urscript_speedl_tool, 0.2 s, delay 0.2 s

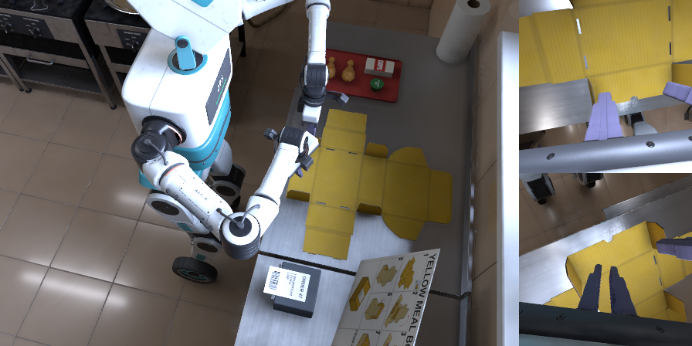R 100 1243 712, 15 97 21, 67 -25 70, 15. L 135 1249 834, 1 99 -13, -23 -13 -97, 0. Base. Camera 2185, -2 87 49, 100 2 0

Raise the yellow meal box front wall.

speedl(in_tool([0.026, 0.007, 0.003, -0.27, -0.15, 1.07]), a=5) # right
rq_move(203) # right
speedl(in_tool([-0.011, -0.029, -0.010, 0.17, 0.41, 0.01]), a=5) # left
rq_move(219) # left
set_base([0.000, 0.000, 0.00])
